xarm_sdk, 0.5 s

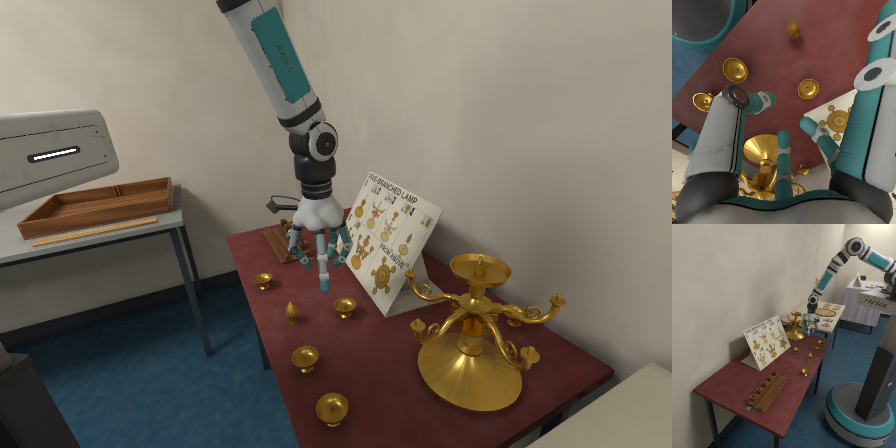R 365 438 204, -3 5 -100, 86 52 0, 44, tips 0 -30 147, 113 -37 129, 17 24 146, -18 24 147, -113 -36 130. Base. Camera 501 -153 544, -15 91 -40, 99 14 -7
arm.set_servo_cartesian([364.8, 438.0, 204.0, -179.8, -3.2, 121.2])
arm.set_gripper_position(234)
arm.move_thumb(0.0, -29.7, 146.8)
arm.move_index(113.0, -36.8, 129.0)
arm.move_middle(17.5, 24.0, 146.4)
arm.move_ring(-17.8, 24.0, 146.5)
arm.move_little(-112.5, -36.4, 129.5)
base.move(0.0, 0.0, 0.0)

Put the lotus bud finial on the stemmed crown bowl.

arm.set_servo_cartesian([278.8, 467.6, 128.2, -179.9, -0.5, 152.6])
arm.move_thumb(0.0, -29.8, 146.8)
arm.move_index(112.3, -36.9, 129.1)
arm.move_middle(17.5, 24.1, 146.4)
arm.move_ring(-17.7, 23.7, 146.5)
arm.move_little(-112.5, -36.3, 129.6)
base.move(0.1, 0.2, 0.0)
